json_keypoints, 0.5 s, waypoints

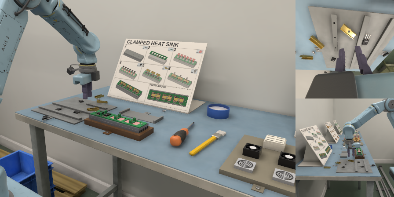R 542 90 61, -1 0 -100, -96 -28 1, 24. Base. Camera -156 -639 335, 81 52 -28, 54 -84 2
{"arm": {"points": [542.9, 90.2, 180.6, 562.9, 96.1, 60.5, 520.8, 83.6, 60.8]}, "base": [0.0, 0.0, 0.000]}

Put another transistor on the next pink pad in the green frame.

{"arm": {"points": [586.0, 176.0, 172.5, 606.8, 168.4, 52.5, 566.5, 185.9, 52.5]}, "base": [0.0, -0.1, 0.000]}
